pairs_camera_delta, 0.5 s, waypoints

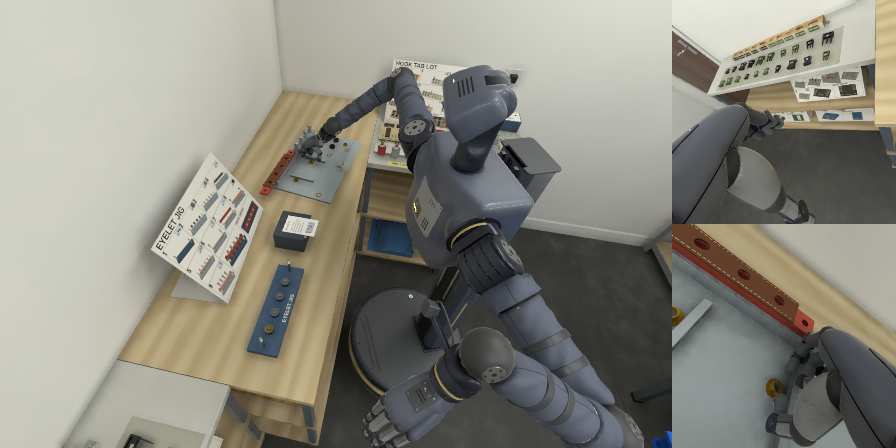R -114 -289 1523, -2 66 75, -93 -30 23, 14, tips 17 26 107, 17 68 108, 6 43 74, -10 40 66, -22 40 60. L 108 334 605, -2 65 76, 91 -31 29, 96, tips 15 12 123, 21 -106 124, 4 -106 125, -13 -107 122, -28 -104 102. Base. Camera 990, 2 -65 -76

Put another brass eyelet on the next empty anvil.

R: position x=+0 y=+10 z=+11 rotation rx=+0.1 ry=+0.0 rz=+0.1 thumb thumb_x=+0 thumb_y=+0 thumb_z=+0 middle middle_x=+0 middle_y=+0 middle_z=+0 ring ring_x=+0 ring_y=+0 ring_z=-1 little little_x=+1 little_y=+0 little_z=-1 | L: position x=+0 y=+0 z=+0 | base forward=+0 left=+0 turn_left=+0.0
